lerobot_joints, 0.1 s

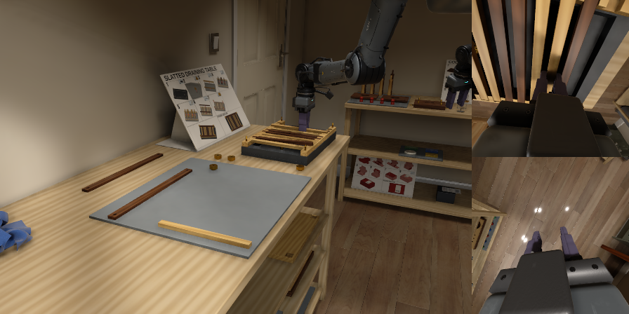R joints -14 8 10 114 -5 -83 3, 408 -378 144, 29 -20 -94, -10 -98 18, 40. L joints 22 -5 -6 64 27 -85 23, 544 205 60, 0 0 -100, 68 -73 0, 16. Torso joints 668. Base. Camera -825 956 469, 89 -31 -32, -33 -94 0
{"right_j1.pos": -14.0, "right_j2.pos": 8.0, "right_j3.pos": 10.1, "right_j4.pos": 114.2, "right_j5.pos": -4.5, "right_j6.pos": -83.1, "right_j7.pos": 2.7, "right_grip.pos": 43, "left_j1.pos": 21.5, "left_j2.pos": -4.7, "left_j3.pos": -5.6, "left_j4.pos": 63.8, "left_j5.pos": 27.0, "left_j6.pos": -85.1, "left_j7.pos": 23.1, "left_grip.pos": 17, "t1.pos": 668.0, "forward.pos": 0.0, "left.pos": 0.0, "turn_left.pos": 0.0}

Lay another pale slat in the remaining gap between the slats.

{"right_j1.pos": -14.0, "right_j2.pos": 8.1, "right_j3.pos": 10.1, "right_j4.pos": 114.2, "right_j5.pos": -4.5, "right_j6.pos": -83.2, "right_j7.pos": 2.7, "right_grip.pos": 43, "left_j1.pos": 21.6, "left_j2.pos": -5.0, "left_j3.pos": -5.2, "left_j4.pos": 63.0, "left_j5.pos": 26.7, "left_j6.pos": -84.3, "left_j7.pos": 23.1, "left_grip.pos": 12, "t1.pos": 668.0, "forward.pos": 0.0, "left.pos": 0.0, "turn_left.pos": 0.0}
